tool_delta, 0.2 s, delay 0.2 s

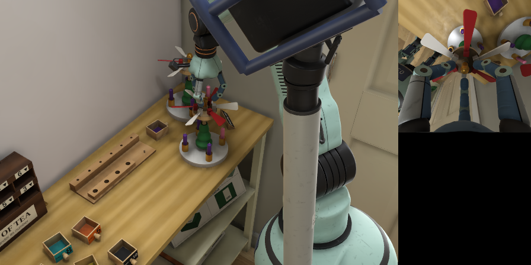R 26 818 1103, 0 100 -1, 39 1 92, 39, tips 0 -28 146, 24 13 146, -24 13 146. Base. Camera 1815, 1 65 76, 100 -1 0

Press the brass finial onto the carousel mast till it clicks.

R499501500500500509501t500500500i501500500m499500500 B500500500
